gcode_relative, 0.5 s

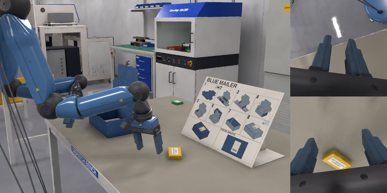R 469 -438 873, 19 2 -98, -42 90 -7, 78. L 279 -31 883, -46 -54 -70, 43 55 -71, 27. Base. Camera -66 -1380 1342, 47 85 -24, 87 -49 -1

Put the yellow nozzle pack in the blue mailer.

T1 G91 G1 X102.8 Y-2.2 Z-7.7 A3.7 B0.4 C29.7 S78.1
M100 (base) 0.3 -0.3 0.0
